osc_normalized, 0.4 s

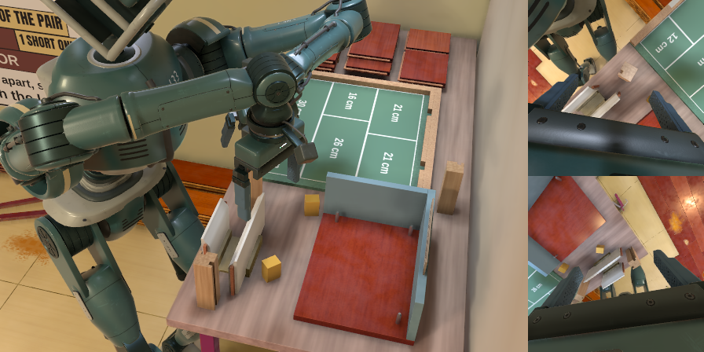R 463 -53 326, 0 0 -100, 0 -100 0, 110. L 259 138 228, -42 9 -90, 48 87 -14, 110. Base. Camera 958 -643 1012, -50 58 -65, 76 65 0

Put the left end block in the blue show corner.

[0.000, 0.000, 0.000, 0.000, 0.000, 0.000, -1.00, -0.052, 0.047, 0.000, 0.141, -0.031, -0.328, -1.00, 0.000, 0.000, 0.000]
